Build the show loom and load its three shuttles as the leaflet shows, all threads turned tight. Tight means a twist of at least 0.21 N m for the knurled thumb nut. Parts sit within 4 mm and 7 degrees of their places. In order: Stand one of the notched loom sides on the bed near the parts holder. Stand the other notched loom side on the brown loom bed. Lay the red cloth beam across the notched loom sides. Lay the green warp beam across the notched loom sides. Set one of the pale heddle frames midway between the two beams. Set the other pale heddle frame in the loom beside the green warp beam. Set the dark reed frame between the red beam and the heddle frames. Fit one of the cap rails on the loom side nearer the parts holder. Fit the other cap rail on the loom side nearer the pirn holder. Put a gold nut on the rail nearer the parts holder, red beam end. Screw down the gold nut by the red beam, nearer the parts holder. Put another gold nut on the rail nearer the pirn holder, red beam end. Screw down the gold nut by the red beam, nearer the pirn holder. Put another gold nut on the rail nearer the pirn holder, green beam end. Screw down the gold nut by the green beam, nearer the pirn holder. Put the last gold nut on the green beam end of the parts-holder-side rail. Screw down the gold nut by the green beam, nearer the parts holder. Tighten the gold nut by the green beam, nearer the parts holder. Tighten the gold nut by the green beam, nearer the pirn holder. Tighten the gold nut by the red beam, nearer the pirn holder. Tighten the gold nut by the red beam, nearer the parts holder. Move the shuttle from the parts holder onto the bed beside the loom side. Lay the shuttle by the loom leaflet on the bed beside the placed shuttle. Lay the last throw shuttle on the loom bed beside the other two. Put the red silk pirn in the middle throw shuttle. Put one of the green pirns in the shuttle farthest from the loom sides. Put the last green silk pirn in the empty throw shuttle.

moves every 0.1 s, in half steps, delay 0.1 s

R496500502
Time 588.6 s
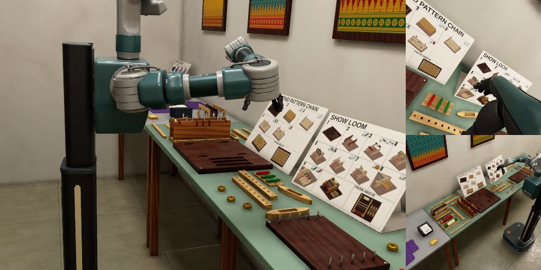C515 R553568611500600500598500520096t515488623i521606624m504606625r487607622l472604602e537533524

hold
Ri501500500r500489501l500498501
Ri502500500m501500500r500458494l502476507
Ri502500500m502500500r502437467l506446496
Rm502500500r503450448l507439468
Rl505462455
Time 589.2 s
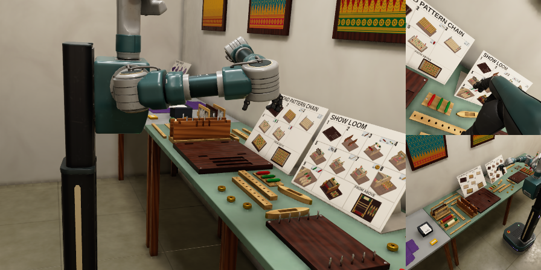C515 R553568611500600500598500520096t515488623i523605624m505606625r488550602l476562605e537533524

Rl501489465
Rl500500486
Rr500501495l501500495
Rl501501497 B500501500
Rl500501497 B500505500
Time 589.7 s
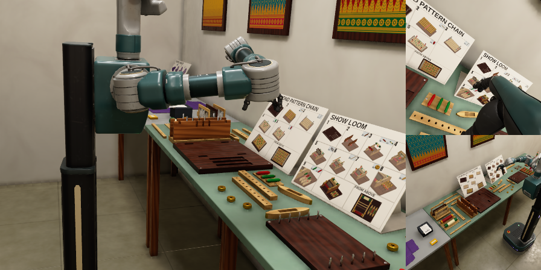C515 R553568611500600500598500520096t515488623i523606624m506606625r490540568l479538562e537533524

Rl500501499 B500511501
B500517502
B500523502
B500528502
B500533502
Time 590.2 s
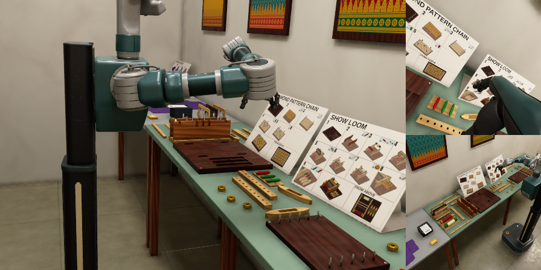C515 R551568619500600500598500521096t515488623i523606624m506606625r490541566l479539560e536533531

R498498501 B500538503
B500543504
B500548504
B500552504
B500555504
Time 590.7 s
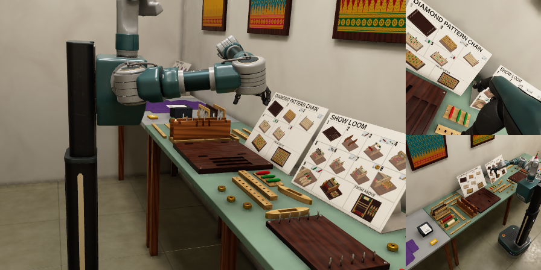C515 R546568641500600500598500522096t515488623i523606624m506606625r490541566l479539560e532533552

B500559505
B500562506
B500566506
B500568506
B501571505
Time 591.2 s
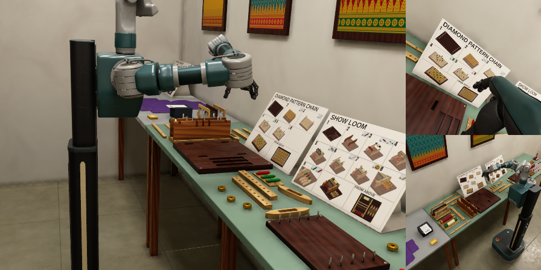C515 R538568674500600500597500524096t515488623i523606624m506606625r490541566l479539560e526533583

B501572505
B500574506
B500575507
B500575507
B500575506
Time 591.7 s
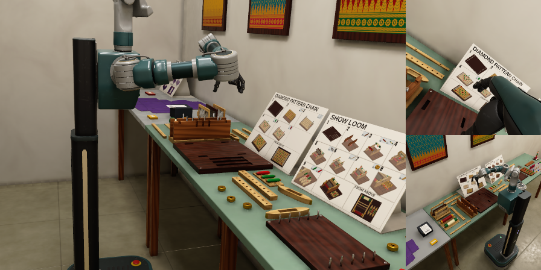C515 R529568714500600500597500526096t515488623i523606624m506606625r490541566l479539560e519533622

B500575506
B500575506
B500573506
B500572506
B500570505
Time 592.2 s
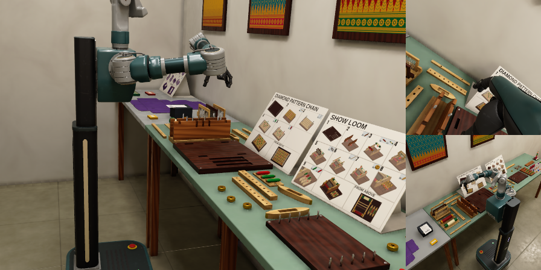C515 R518568754500600500596500528096t515488623i523606624m506606625r490541566l479539560e510533661

B500568505
B500564505
B500561505
B500558505
B500555505
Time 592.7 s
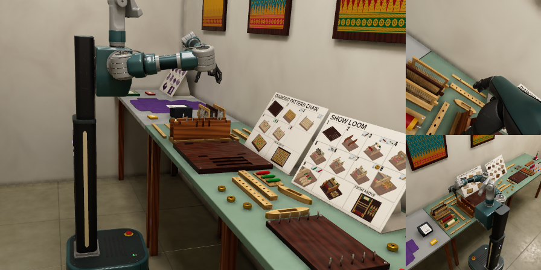C515 R507568788500600500595500530096t515488623i523606624m506606625r490541566l479539560e501533696

B500550504
B500546504
B500541503
B500537503
B501531502
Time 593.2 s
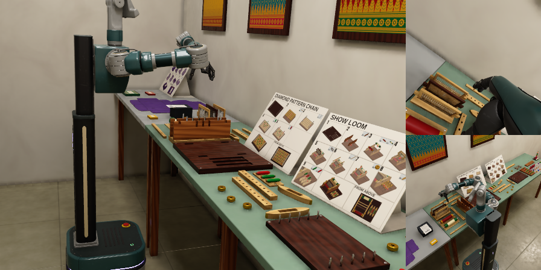C515 R499568813500600500595500531096t515488623i523606624m506606625r490541566l479539560e494533722

B501526502
B500520502
B500515502
B500509501
hold
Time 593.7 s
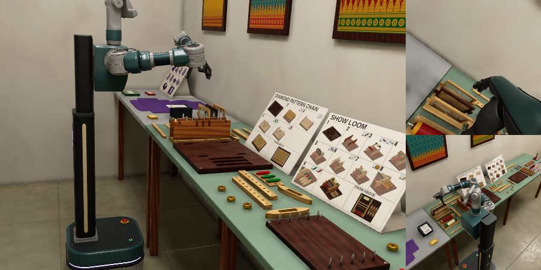C515 R495568824500600500595500532096t515488623i523606624m506606625r490541566l479539560e490533735

hold
hold
hold
hold
hold
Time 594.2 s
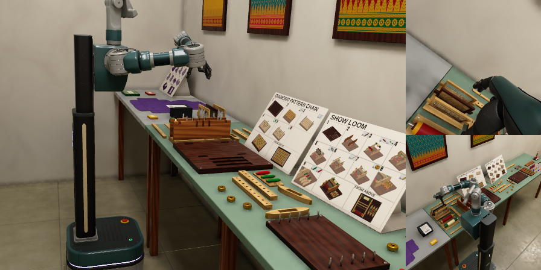C515 R496568824500600500595500532096t515488623i523606624m506606625r490541566l479539560e490533736

hold
R494502502501500502500
R490506502502500506500
R485512505503498512500e501506493
R476518506505498517500e501508493
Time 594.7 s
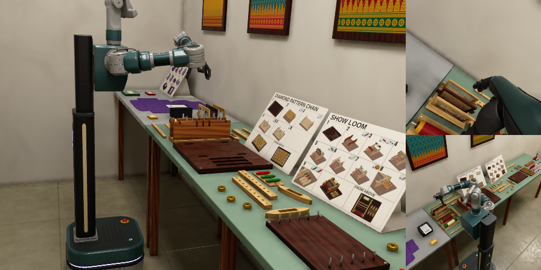C515 R495569825497600501595502532096t515488623i523606624m506606625r490541566l479539560e490534736

R471522508508500523500e501510493
R463524510510500528500e502516490
R457526512510500533500e502516490
R449524513512500538500e502520490
R443522514515502544500e503524486
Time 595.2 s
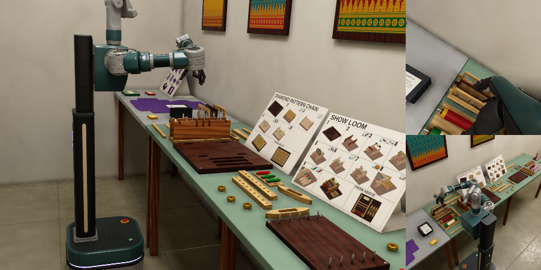C515 R485574827473596508592522533096t515488623i523606624m506606625r490541566l479539560e491537734

R437518515517504549500e502524484
R433512516517506554500e502524480
R430506515517508560500e500526485
R429494518517512565500e500528480
R432484519518516571500e501532478
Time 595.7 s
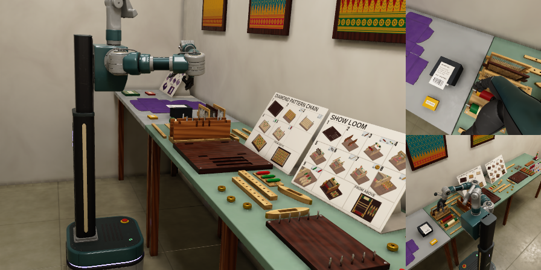C515 R467577831434571523574557535096t515488623i523606624m506606625r490541566l479539560e491542730

R437468521517520575500e499530478
R447458519517526580500e497538473
R459448520514528583500e496540471
R476438521512532588500e495536474
R496434521509536592500e494534472
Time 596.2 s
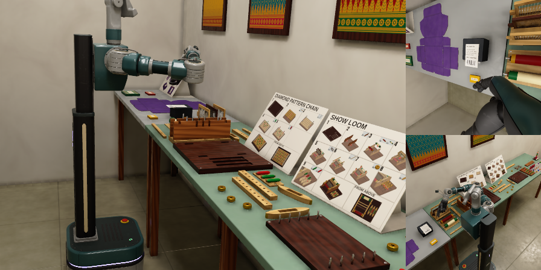C515 R453565837412510547529589534096t515488623i523606624m506606625r490541566l479539560e491550724

R518432521508538594500e492538473
R541436519505540596500e491540469
R565446515500544600500e489540470
R585460511497544604500e487538466
R603480505493546605500e486538467
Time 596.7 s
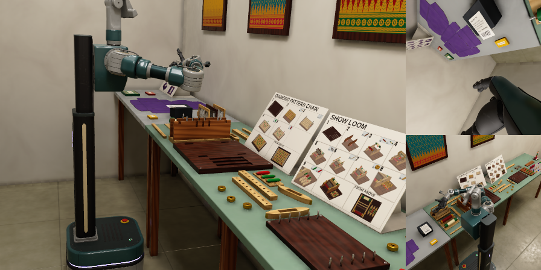C515 R465546843456447572463584539096t515488623i523606624m506606625r490541566l479539560e489559717

R616498500492546602500e485534465
R619512492491546595500e485530465
R615518483493548584500e486520469
R603518475490550568500e488508468
R589518468485550550500
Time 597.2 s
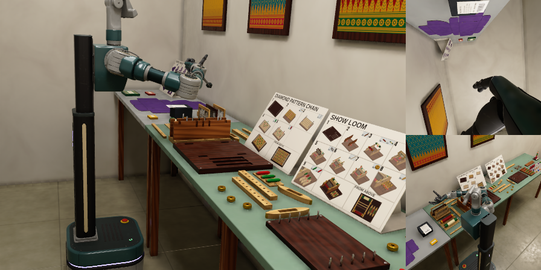C515 R498547841536448578429539559096t515488623i523606624m506606625r490541566l479539560e485566709

R572522464477546538500e492492473
R560530457471542532500e492488473
R548546449463536536500e492486471
R546558434462534543500e489484465
R544570420462532554500e487482460
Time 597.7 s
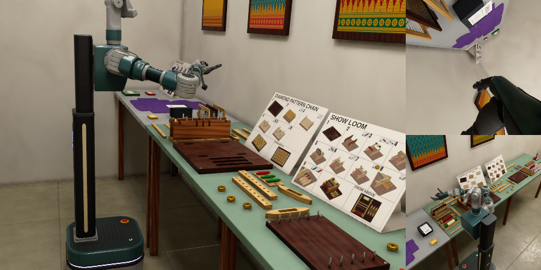C515 R517557829575486564443534575096t515488623i523606624m506606625r490541566l479539560e483564701

R539574404464534563500e483482457
R532572392470536572500e480484454
R519568387474536575500e477484453
R504558389477534573500e476486456
R487546395480532570500
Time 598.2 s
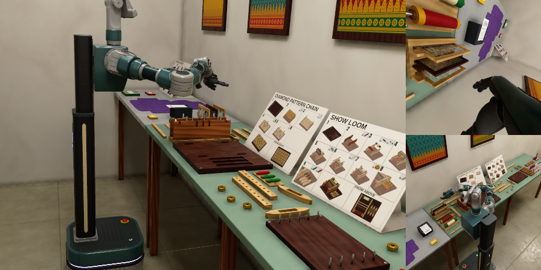C515 R526578801580549536449524582096t515488623i523606624m506606625r490541566l479539560e479560690

R473536403483530566500
R463524409484526564500
R458514418486522558500
R455504426488518553500
R452498436490514548500
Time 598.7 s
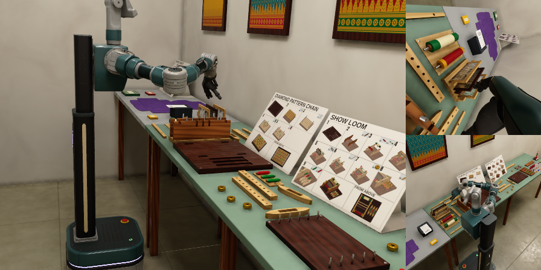C515 R517587776546588511460510591096t515488623i523606624m506606625r490541566l479539560e472556680

R454492444491512545500
R457488451493508540500
R462486458493506534500
R464486463495506528500
R470486472497504523500
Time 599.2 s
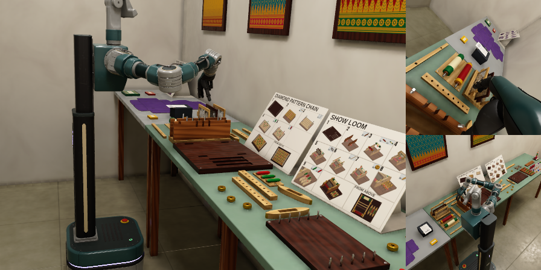C515 R505585762513599502465503594096t515488623i523606624m506606625r490541566l479539560e467554674

R475486478497502519500
R482490484497502512500
R487494490497502508500
R492496497
hold
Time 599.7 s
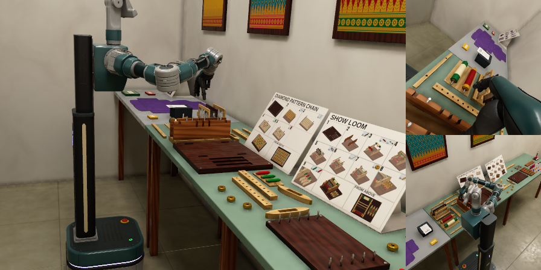C515 R500583757500600500467500594096t515488623i523606624m506606625r490541566l479539560e465553671

hold
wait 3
R494498502
hold
hold
hold
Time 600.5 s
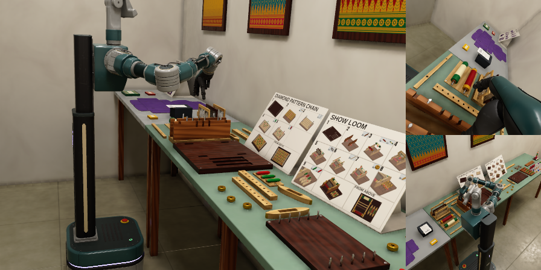C515 R499583757500600500467500594096t515488623i523606624m506606625r490541566l479539560e465553671

R498512501t500503501i500494501m500497500
R496528502t500509501i500488501m500491500
R496552502t500512501i500486501m500488500
R496568502t500511500i501488500m500488500
R496574500t500511500i501489500m500488500
R494570501502500499500t500513500i500489500m500488500
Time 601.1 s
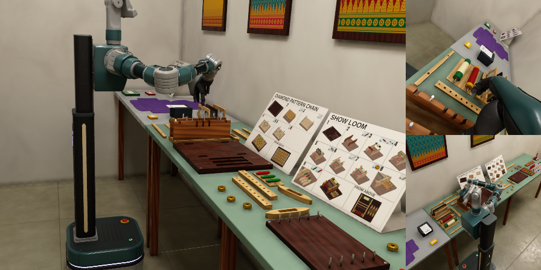C515 R499592757500600500467500594077t515500624i523590626m506594625r490541566l479539560e464555671

R494554502t500514500i500489500m500488500
R496536502t500512500i500488500m500488500
R498516501500500500500t500510500i500488500m500488500
R496506502t500509500i500494500m500488500
Rt500509500i500495500m500495500
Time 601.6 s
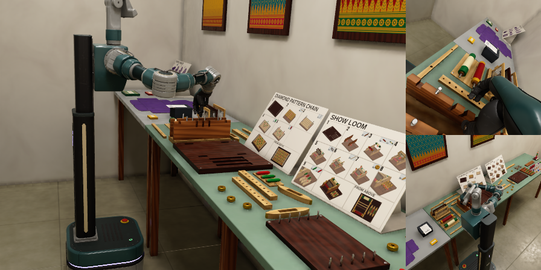C515 R499605757500600500467499594040t515518624i524572626m506575625r490541566l479539560e462559670

Rt500503500m500496500
R498498501t500503500
R498500501t500506499i499495499m500495499r500500499l500500499
R499508503t500502499i500499499m500499499
R500518504t500501500i500501500m501500500r500499500
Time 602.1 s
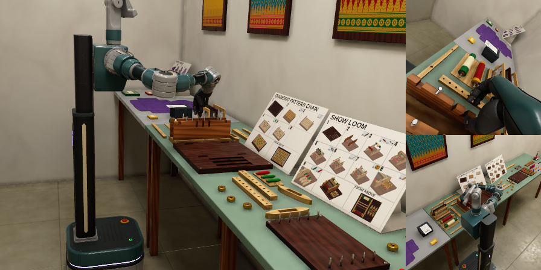C515 R499605757499600500467499594025t515527624i524566625m506567625r490541566l479539560e462559670

R500528504t500498501m500501501
R499532503499500498500
R498530501
R498524501r500501500
hold
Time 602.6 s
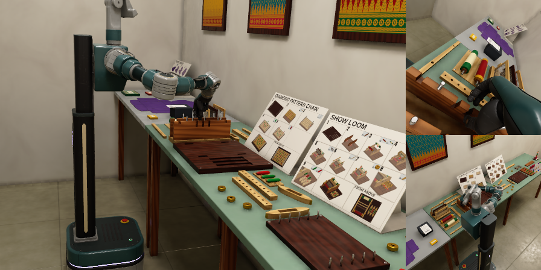C515 R499611758500600500467500594025t515527625i524567625m506567626r490540566l479539559e462561670

hold
hold
Rt500504500i500497500m500496500l500500501
Rt500507500i500495500m500494500
R498500501i500495500m500494500
Rt500506500i500495500m500494500
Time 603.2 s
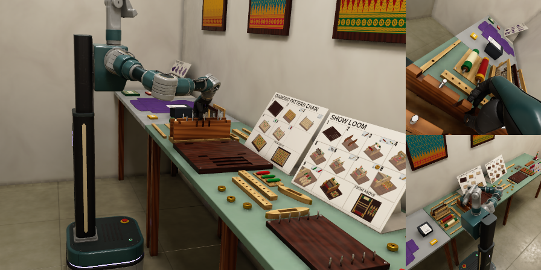C515 R499613758500600500467500594019t515530625i524564626m506563626r490541566l479539560e462562671

Rt500506500i500495500m500494500
Rt500501500i500494500m500494500
Ri500494500m500499499
Rt500507498i500498499m500497498l500500499
Rt501514496i499498498m500496497r500500498l500500498
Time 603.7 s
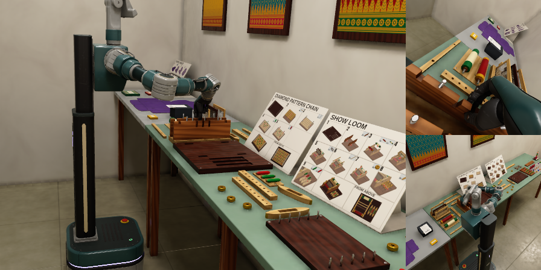C515 R499613758500600500467500594010t515532626i524557626m506557626r490541566l479539560e462562671

Rt501518494i499496497m500493497r500500497l501500497
R496496502i498494498
R496480502m499492497r500500497l501501497
R496460502r500500497
R499434503l500500498
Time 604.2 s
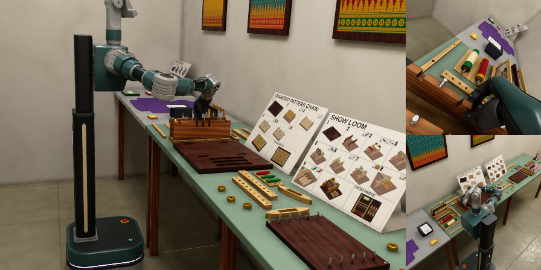C515 R499612757500600500467500594008t516536625i523558626m507558626r490540563l479539557e462561670

R499414503r500500497l500500498
R498402501e506470499
R496400502r500500497l500501498e511466504
R497400499
R500402496
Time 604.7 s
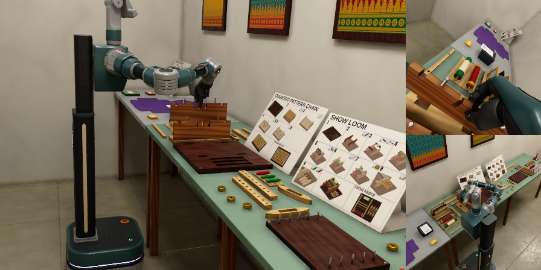C515 R499592757500600500467500594007t516536624i523558626m506558626r491540559l479540553e464555671

R507410475t500514496r499501499l500501498
R516424452
R524460424
R529498407r500501499
R530532404
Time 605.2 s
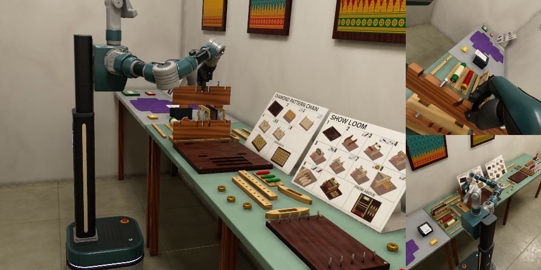C515 R503572748501600500467500594008t515536625i523558626m506558626r490541557l478541551e463550669

R528548414
R521564434r500502499
R515572450
R510576467
R505574481e488506492
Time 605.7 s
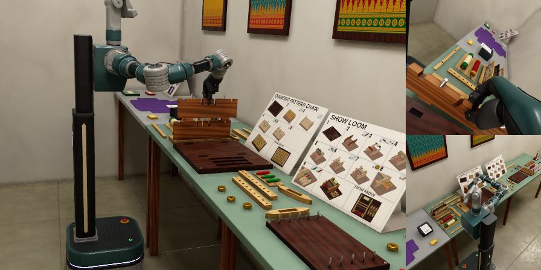C515 R510586728500600500467500594008t515536625i523558626m506558626r490543556l478541551e455552663

R500574491e494504496
R499568498
R496556502
R497540503
R496520502
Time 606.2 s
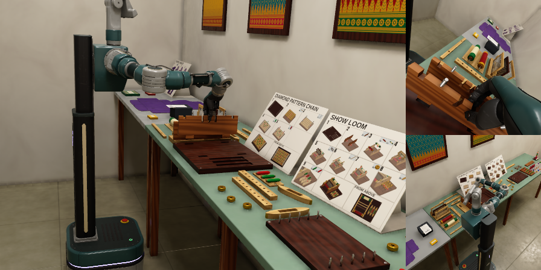C515 R511604725500600500467500594008t515536625i523558626m506558626r490543556l478541551e453554662

hold
hold
hold
hold
hold
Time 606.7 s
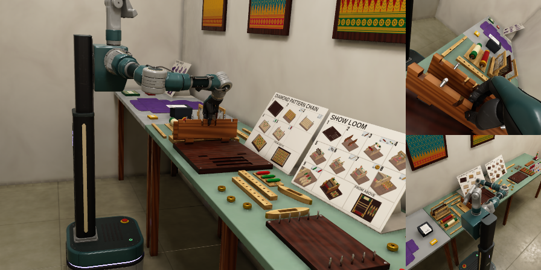C515 R511607725500600500467500594008t515536625i523558626m506558626r490543556l478541551e453555662

R498498501
R498500501502498499500
R496502502504498500500
R496502502
R498502501502500499500
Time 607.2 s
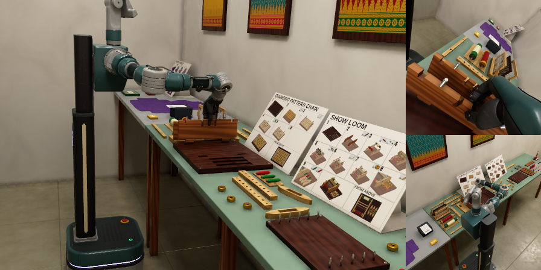C515 R511608725500600502466499594008t515536625i523558626m506558626r490543556l478541551e453555662

R498504501502498499500
R497508499t499514495
R496508502
R496508502
R496508502
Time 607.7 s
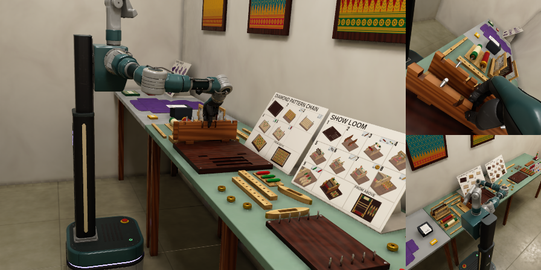C515 R511610725500600503465497594008t515536625i523558626m506558626r490543556l478541551e453555662

R498510501
R498510501
R498508501
R496506502
R496504502
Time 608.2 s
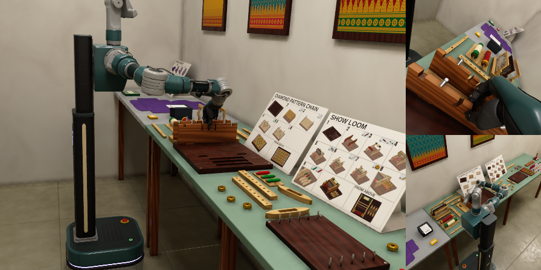C515 R511613725500600503465497594008t515536625i523558626m506558626r490543556l478541551e453556662

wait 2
R498500501t499507498i500496499m500496498
Rt501500500i500500501m500499500
Rt500499500i500501500m500501500
Rt500499500i500502500m500502500
Rt500498499i500502499m500503499
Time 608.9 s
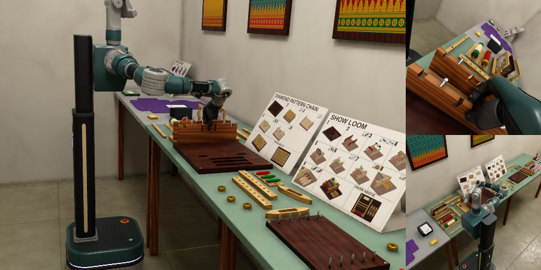C515 R511613725500600503465497594010t515534625i523559626m506559627r490543556l478541551e453556662

Rt500498500i500503500m500503500
Rt500492500i500508500m500508500r500498504l500499503
Rt500493500i500506500m500506500r500499503
Rt500496499m500504499r500498507l501498506
Rr500499504l500499504
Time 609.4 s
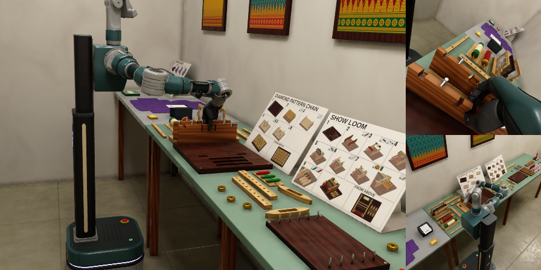C515 R511614725500600503465497594024t515527625i523566626m506566626r490542558l478541553e453556662

Rr500500504l500500502
Rr500500502l500500502
Rr500500502
hold
R496492502r500499501l501500502
R496480502r500499501
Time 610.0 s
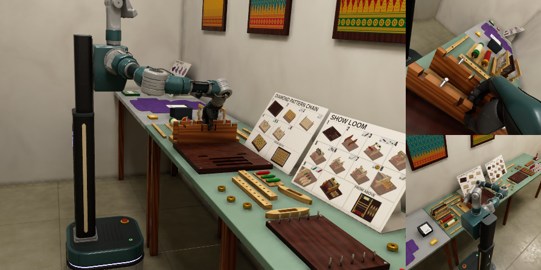C515 R511613725500600503465497594025t515527624i523567626m506567625r490541564l478539558e453556662

R497464503r500499501
R497450508
R490452526
R478470555498502501500
R473488573496502502500
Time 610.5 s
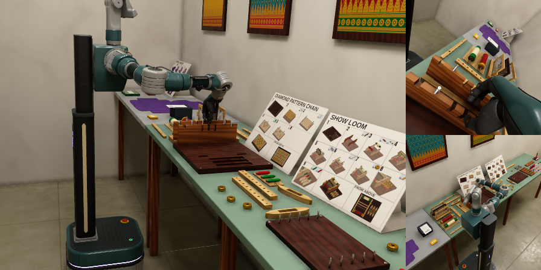C515 R510605727500600503465497594025t515527624i523567626m506567625r490540566l479539560e453555662

R474500575496502500500
R478504560
R482504543
R487502525
hold
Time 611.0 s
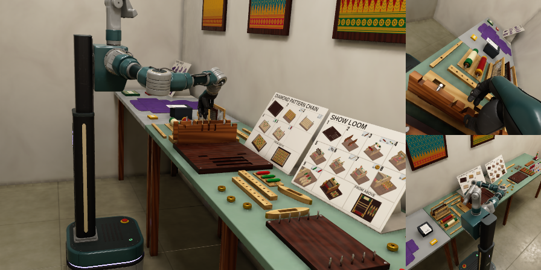C515 R505604742500600500466500594025t515527624i523567626m506567625r490540566l479539560e457557665

hold
hold
hold
R498510501498500501500
R498522501
R498532501498502501500e500500500
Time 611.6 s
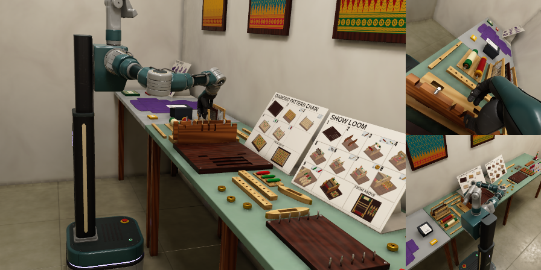C515 R504605743500600500466500594025t515527624i523567626m506567625r490540566l479539560e457557665

R498534501
R498530501
R496524502
R498512501
hold
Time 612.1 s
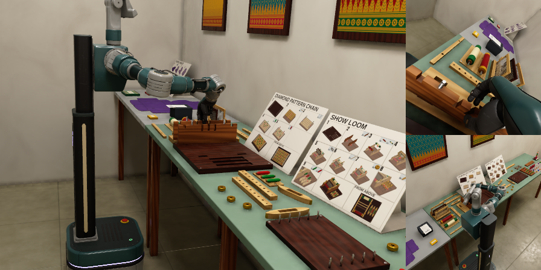C515 R504613743499600500467500595025t515527624i523567626m506567625r490540566l479539560e458558666

hold
hold
Rt500503501i500494500m500495500
hold
Rt500504500i500494499m500495500
Rt500505500i500494500m500495500
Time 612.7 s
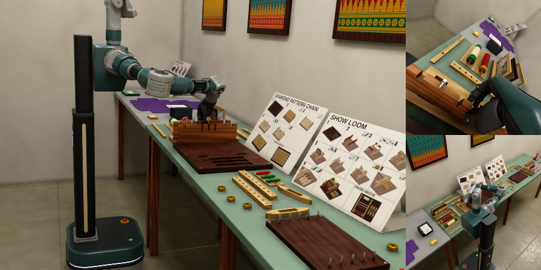C515 R504613743499600500467500595018t515529625i523562626m506563625r490540566l479539560e458558666

Rt500505500i500495500m500495500
Rt500504500i500495500m500495500
Rt499500500i500498500m500495500
Rt500504499i500497499m500499499
Rt500510497i499496498m500498498r500500499l500500499
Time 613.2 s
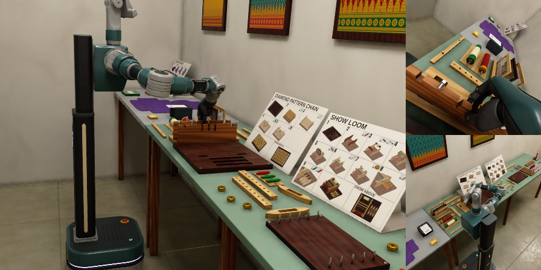C515 R504613743499600500467500595011t515532625i524557626m506557626r490540566l479539560e458558666

Rt501515495i499494497m500497497r500500497l500500497
R497490503t501515495i499493497m500495497
R497474503t501513496r500500497l501500497
R499448503i498492498m500494498r500500497l501501498
R498424501l501501498
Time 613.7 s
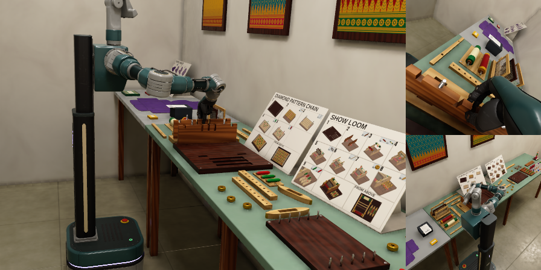C515 R504611743499600500467500595008t515535624i524557625m506558625r490540562l479539556e458558666

R497408499r500500497l500500498
R499402494
R503402486t502513496r500501497l500500498
R509404474
R512412458
